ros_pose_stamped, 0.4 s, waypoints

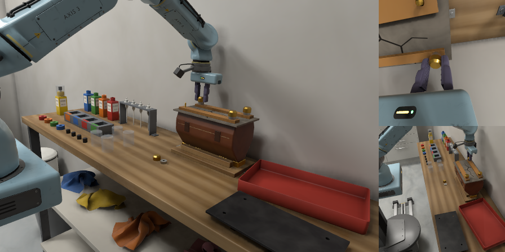R 676 -71 187, 0 0 -100, -7 100 0, 23. Base. Camera -27 -654 350, 72 63 -28, 67 -74 5
pose: {position: {x: 0.6761, y: -0.0711, z: 0.1871}, orientation: {x: 0.035, y: -0.999, z: -0.001, w: 0.002}}
gripper: {position: 0.0234}
base: {forward: 0.0000, left: 0.0000, turn_left: 0.000}

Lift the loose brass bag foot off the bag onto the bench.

pose: {position: {x: 0.6661, y: -0.0768, z: 0.1881}, orientation: {x: 0.465, y: -0.885, z: -0.004, w: 0.000}}
gripper: {position: 0.0000}
base: {forward: 0.0000, left: -0.0001, turn_left: 0.000}
